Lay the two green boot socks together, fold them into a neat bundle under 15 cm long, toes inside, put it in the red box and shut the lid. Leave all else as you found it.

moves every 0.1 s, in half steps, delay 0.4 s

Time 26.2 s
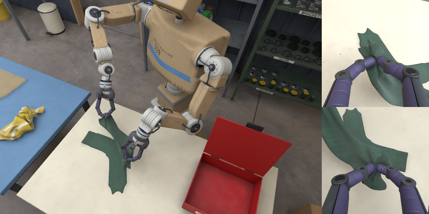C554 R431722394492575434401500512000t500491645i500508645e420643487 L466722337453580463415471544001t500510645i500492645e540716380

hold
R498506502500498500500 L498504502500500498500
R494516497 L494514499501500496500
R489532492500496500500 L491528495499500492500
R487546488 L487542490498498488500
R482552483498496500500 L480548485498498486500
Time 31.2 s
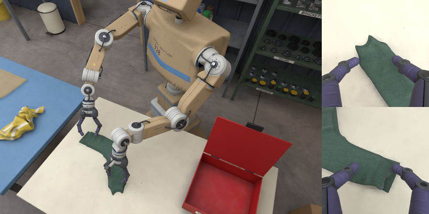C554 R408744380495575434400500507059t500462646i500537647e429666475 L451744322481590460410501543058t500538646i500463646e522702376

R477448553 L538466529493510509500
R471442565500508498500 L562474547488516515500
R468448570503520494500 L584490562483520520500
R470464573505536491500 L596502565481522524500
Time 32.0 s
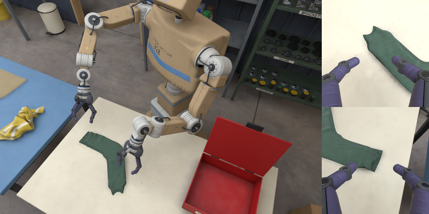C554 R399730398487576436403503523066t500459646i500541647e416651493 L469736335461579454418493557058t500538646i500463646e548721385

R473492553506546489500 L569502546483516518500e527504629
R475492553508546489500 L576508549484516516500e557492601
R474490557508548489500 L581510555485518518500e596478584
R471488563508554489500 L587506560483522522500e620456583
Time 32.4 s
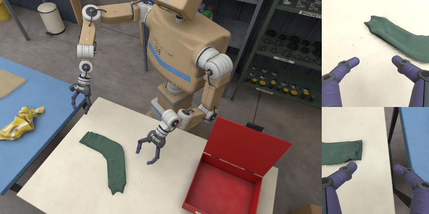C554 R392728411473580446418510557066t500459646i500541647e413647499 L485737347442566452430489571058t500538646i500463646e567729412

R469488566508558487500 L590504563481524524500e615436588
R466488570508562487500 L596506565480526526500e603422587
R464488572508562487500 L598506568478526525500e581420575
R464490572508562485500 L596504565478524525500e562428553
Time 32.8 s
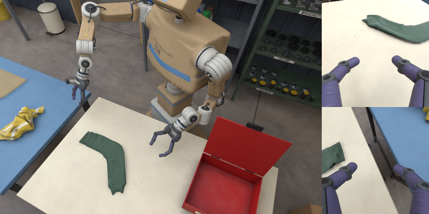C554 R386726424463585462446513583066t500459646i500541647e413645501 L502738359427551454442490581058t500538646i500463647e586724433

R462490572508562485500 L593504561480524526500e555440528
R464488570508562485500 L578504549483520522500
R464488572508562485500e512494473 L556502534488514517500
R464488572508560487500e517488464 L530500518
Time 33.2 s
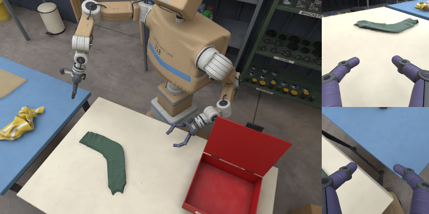C554 R377724440460590484490513599066t500459646i500541647e413643501 L522739374412531463459495591058t500538646i500463647e604707449

R462488570508560487500e522498455 L511500506497502504500
R470488557505548491500e521514452
R481490538505532495500e518520460
R493494521503516496500
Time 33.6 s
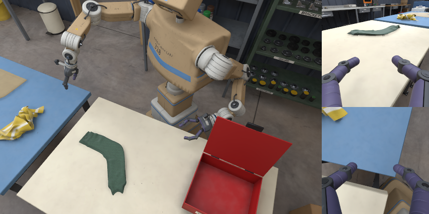C554 R369723456468595506536506593066t500459646i500541647e416642496 L534739382406518470470499595058t500538646i500463647e611700450

R499496508
hold
hold
hold
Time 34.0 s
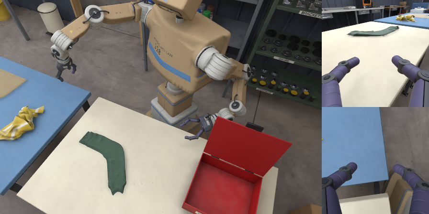C554 R364721465478596516560500580066t500459646i500541647e419644489 L534739382406517471470499595058t500538646i500463647e611700450

hold
hold
L502498500
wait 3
B501502505
B502505514
B503509525
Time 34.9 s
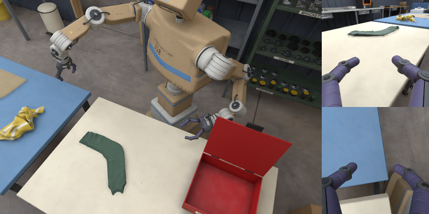C554 R364721465477596517560500580066t500459646i500541647e419645488 L534739381406517471470499595058t500538646i500463647e611700450

B503513536
L504500499 B504517546
B506519553
B506522561
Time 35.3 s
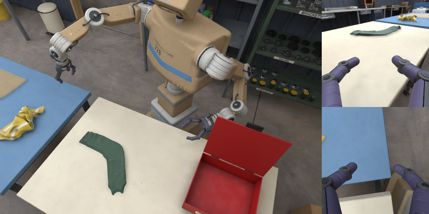C554 R365721457477596516557500582066t500459646i500541647e419645482 L539739380407517467466499594058t500538646i500463647e613700451

B506525569
R506496503500502502500 B507527572
B507528575
B507529579
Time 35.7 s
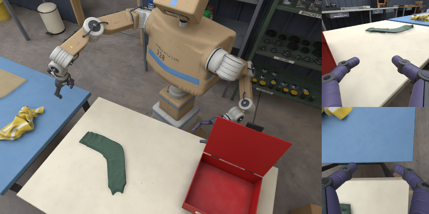C554 R374721422475596512543500590066t500459646i500541647e423645456 L557740375414517452451499587058t500538646i500463647e619700457

B507529580
B507529578
B507527574
B507525569
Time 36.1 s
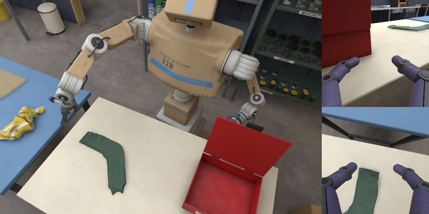C554 R395721378472596506522500598066t500459646i500541647e435644422 L585740373427517434433499574058t500538646i500463647e626700467

B506524564
R500498502 B505520555
B505517547
B504514538
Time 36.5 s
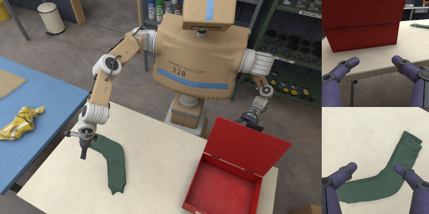C554 R426721339471596499499500600066t500459646i500541647e454644391 L611740377444517419418499557058t500538646i500463647e630700478

B503510528
B502506518
hold
hold
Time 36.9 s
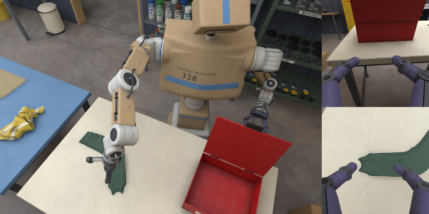C554 R450721318472596495484500599066t500459646i500541647e470645374 L628740383456517412410499544058t500538646i500463647e631700486

hold
hold
hold
R497512506t500493500i500507500
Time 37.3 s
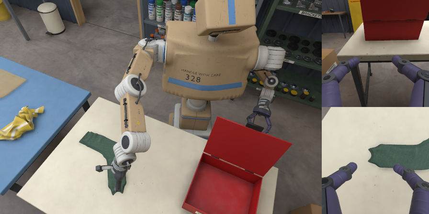C554 R455721314472596494481500598066t500459646i500541647e474645370 L631740385459517410409499541058t500538646i500463647e631700488

R495528507502500500500t500489500i500511500
R491550509504502501500i500510500
R488568511506502501500
R486576512506502501500
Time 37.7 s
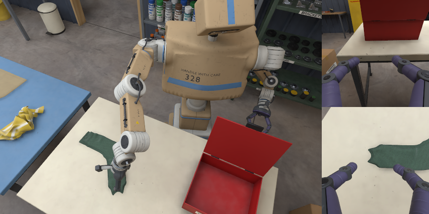C554 R455722314472596494481501598069t500457646i500542647e473645370 L631740385459517410409499541058t500538646i500463647e631700488

R488574513504500501500
R492566511502500502500
R495560509502500502500
R497550508
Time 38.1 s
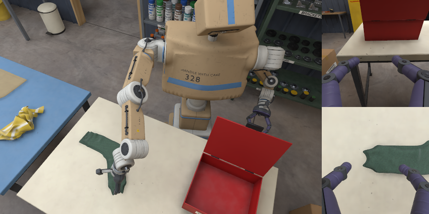C554 R452737316472596499483496598087t500448646i500551647e477656369 L631740385459517410409499541058t500538646i500463647e631700488

R499538506
R499524504
R502512502t500502500
R501504504t500508500i500491500
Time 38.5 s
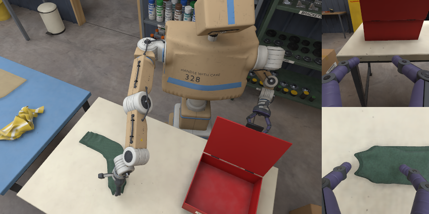C554 R451750318471596501483494598087t500448646i500552647e480668369 L631740385459517410409499541058t500538646i500463647e631700488

R499502510t500515499i500479499e500506502
R498502514t500525497i500465495e498506502
R498502514t500529495i500463491e496502499
R498500514504500501500t500494501i500511501e496498499
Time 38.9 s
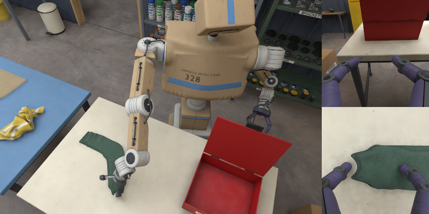C554 R451754318471596500483495598085t500449646i500550647e481670370 L631740385459517410409499541058t500538646i500463647e631700488

R498496514t500488503i500521504e496496499
R498496512t500482503e494496499
R498500512502500498500t500492501i500508500e494498501
Rt500493501i500502500e496498499
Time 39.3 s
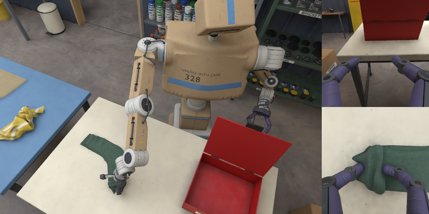C554 R451754319471596501483494598027t500474643i500518643e480670370 L631740385459517410409499541058t500538646i500463647e631700488

R499502510502500500500t500497501
R498502512t500508499i500487498
R498502512504500501500t500519496i500473494
R498502514t500529492i500462487
